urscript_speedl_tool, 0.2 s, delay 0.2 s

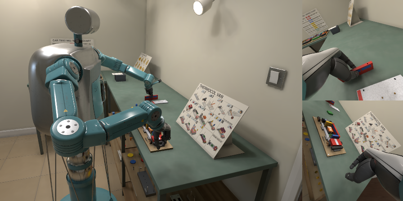R 62 487 757, 0 100 0, 66 0 75, 8, tips 16 30 124, 15 63 125, 7 44 75. L 21 563 1625, 30 94 16, 47 0 -88, 0, tips 15 -35 124, 17 -54 125, 6 -44 71. Base. Camera 600, 1 35 94, 100 -4 0

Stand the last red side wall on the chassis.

speedl(in_tool([0.000, 0.000, 0.000, 0.00, 0.00, 0.00]), a=5) # right
rq_move(234) # right
set_thumb([0.000, 0.000, 0.000]) # right
set_index([0.000, 0.000, 0.000]) # right
set_middle([0.000, 0.000, 0.000]) # right
speedl(in_tool([0.065, -0.001, -0.175, 0.00, 0.00, 0.00]), a=5) # left
rq_move(255) # left
set_thumb([0.000, 0.000, 0.000]) # left
set_index([-0.002, 0.001, -0.005]) # left
set_middle([0.000, 0.000, 0.000]) # left
set_base([0.000, 0.000, 0.00])
